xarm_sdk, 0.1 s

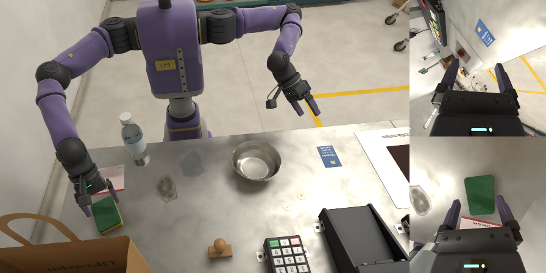R 495 -217 75, 34 16 -93, 42 -91 0, 68. L 282 401 141, 51 49 -71, -69 -26 -68, 68. Camera 869 67 766, -64 2 -76, 8 100 -5
right.set_servo_cartesian([494.5, -217.2, 74.7, -180.0, -22.2, 24.7])
right.set_gripper_position(845)
left.set_servo_cartesian([282.3, 401.5, 141.2, -136.3, 12.2, -58.0])
left.set_gripper_position(850)

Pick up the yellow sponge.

right.set_servo_cartesian([494.5, -217.5, 74.5, -180.0, -22.2, 24.7])
